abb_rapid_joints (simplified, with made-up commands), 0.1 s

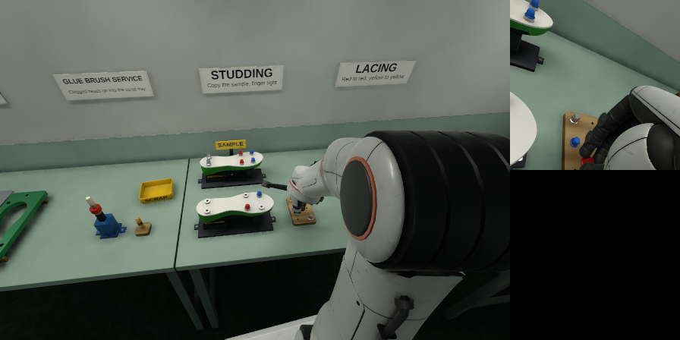R joints 14 2 137 -69 15 77, 522 -141 84, 0 0 -100, 83 -56 0, 5, tips 22 52 176, 34 77 178, 9 78 179, -14 58 85, -31 57 78. Torso joints 538. Base. Camera 22 137 761, 73 -17 -67, -22 -97 0
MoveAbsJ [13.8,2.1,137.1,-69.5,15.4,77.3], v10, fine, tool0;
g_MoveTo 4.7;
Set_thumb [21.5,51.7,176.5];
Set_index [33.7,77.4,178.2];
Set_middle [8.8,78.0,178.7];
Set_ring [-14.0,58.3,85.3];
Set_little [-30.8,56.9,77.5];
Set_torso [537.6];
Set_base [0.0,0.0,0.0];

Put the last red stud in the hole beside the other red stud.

MoveAbsJ [15.7,0.3,136.9,-51.7,11.4,55.4], v800, fine, tool0;
g_MoveTo 0.0;
Set_thumb [21.3,56.7,174.9];
Set_index [33.2,75.5,177.6];
Set_middle [8.7,74.6,177.2];
Set_ring [-14.4,58.2,85.7];
Set_little [-30.3,56.8,77.5];
Set_base [-0.1,-0.1,0.0];
